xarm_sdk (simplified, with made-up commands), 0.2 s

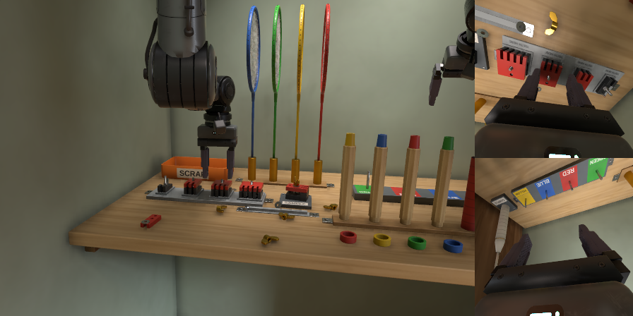R 460 -256 268, 57 -8 -82, 16 99 2, 94. L 427 295 72, 0 0 -100, -10 99 0, 53. Base. Camera -450 80 318, 96 18 -22, 19 -98 1
right.set_servo_cartesian([460.2, -255.9, 267.9, 178.8, 35.0, 170.1])
right.set_gripper_position(850)
left.set_servo_cartesian([427.1, 294.6, 72.2, 179.8, 0.2, -174.1])
left.set_gripper_position(476)
base.move(0.0, 0.0, 0.0)

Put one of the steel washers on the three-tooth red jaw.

right.set_servo_cartesian([460.4, -255.7, 267.9, 178.8, 35.0, 170.1])
left.set_servo_cartesian([427.6, 295.0, 72.5, 180.0, 0.2, -174.1])
